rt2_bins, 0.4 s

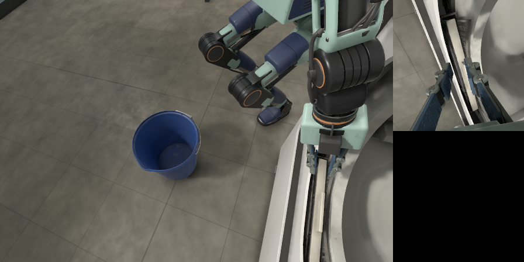R 196 512 472, -14 30 -94, -67 67 31, 25. Camera 491 550 950, -12 -49 -86, -91 41 -11

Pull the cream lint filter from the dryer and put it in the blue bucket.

0 131 155 96 155 104 115 217
